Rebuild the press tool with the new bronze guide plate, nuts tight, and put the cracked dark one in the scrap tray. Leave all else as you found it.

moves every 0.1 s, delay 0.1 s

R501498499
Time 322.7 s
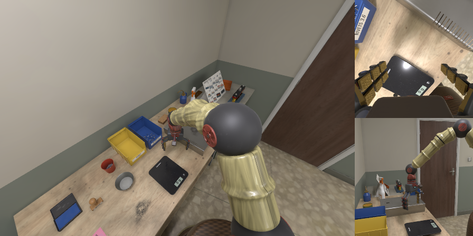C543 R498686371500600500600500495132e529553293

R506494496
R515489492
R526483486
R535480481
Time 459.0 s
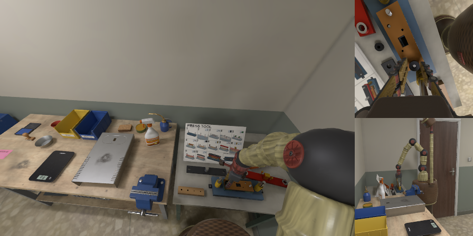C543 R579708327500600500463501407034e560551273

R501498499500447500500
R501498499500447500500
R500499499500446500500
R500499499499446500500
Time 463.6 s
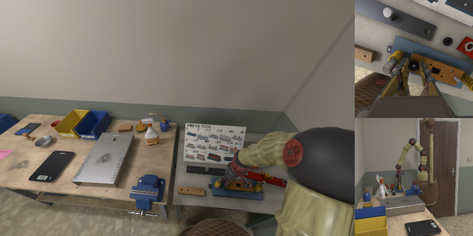C543 R578708327500600500598500519027e560551274

R500497499500556500500
R500497499500556500500
R500497499500555500500
R500497499501555500500
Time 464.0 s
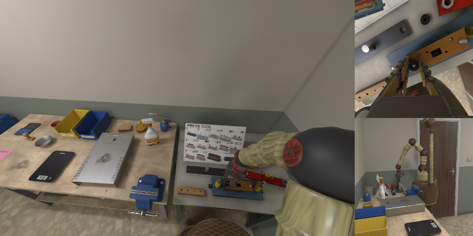C543 R578708327500600500581500441027e560551274

R499497499501555500500
R499497499500555500500
R499497499500555500500
R499497499500555500500
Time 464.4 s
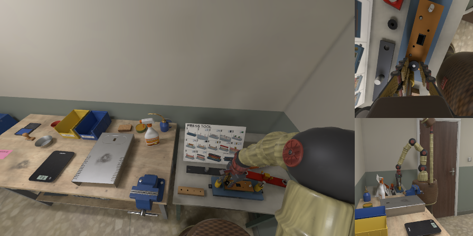C543 R578709326500600500512500401027e560551274

R499497499500555500500
R499497500500555500500
R499497500500555500500
R499497500500555500500
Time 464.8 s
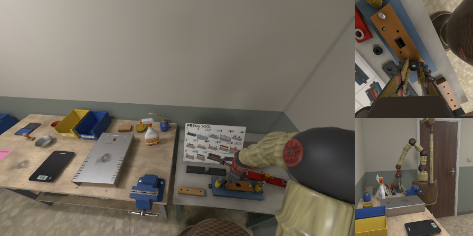C543 R578709326500600500436500423027e560551274

R499497500501552500514
R500497500501534499507
R501498500500515500500
R501498500500504500500
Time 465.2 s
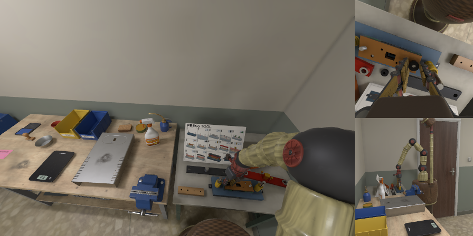C543 R578708326500600500403500474028e560551274

R500499499500497500500
R500499498500477500500
R500499498500457500500
R500499499500448500500
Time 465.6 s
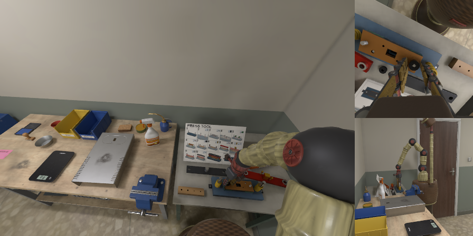C543 R579708327500600500411500455034e560551274

R500498499500446500500
R500498499500446500500
R500499499500446500500
R501499499500446500500
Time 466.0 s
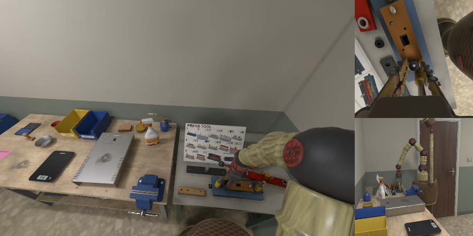C543 R578708327500600500470500404034e560551274

R501499499500446500500
R500498499500447500500
R500499499500447500500
R500499499500446500500
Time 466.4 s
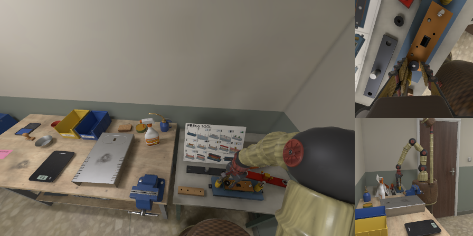C543 R578708327500600501548500412034e560551274

R500499499499446500500
R500498499499446500500
R501498499500446500500
R501499499500446501500
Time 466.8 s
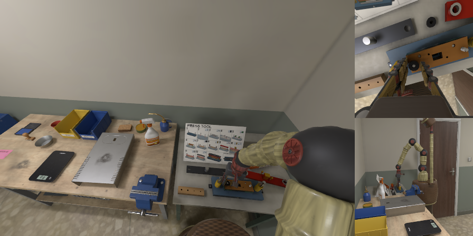C543 R578708327500600500596500474034e560551274

R500499499500447500500
R500499499500447500500
R500498499500446500500
R500498499500446500500
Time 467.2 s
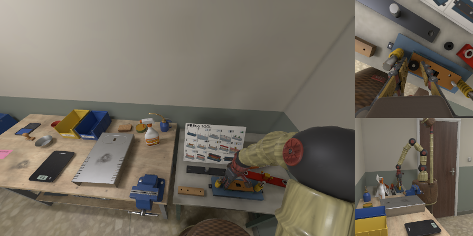C543 R578708327500600500586500551034e560551274

R500499499500446500500
R500499499500446500500
R501499499500446500500
R500498499500446500500
